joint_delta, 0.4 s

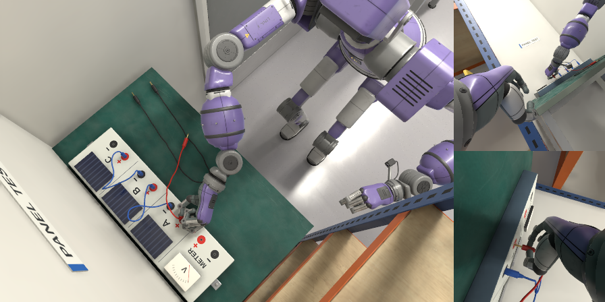R joints 127 10 -117 69 8 -44 35, 780 -12 75, 82 -44 -35, 49 87 6, 1, tips 17 35 106, 22 55 108, 7 45 62, -10 44 56. L joints -20 45 29 131 -6 16 55, 405 280 43, 74 -34 -57, -52 25 -82, 11, tips 18 -29 106, 18 -66 107, 6 -43 74, -10 -40 66. Torso joints 300. Base. Camera 755 173 1123, -20 -22 -96, -72 69 -1

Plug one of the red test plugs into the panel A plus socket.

R492498501496497499500499t506523484i503480484m500500500r500500500 L502502499499500499500501t500500500m500500500r500500500 B500500500
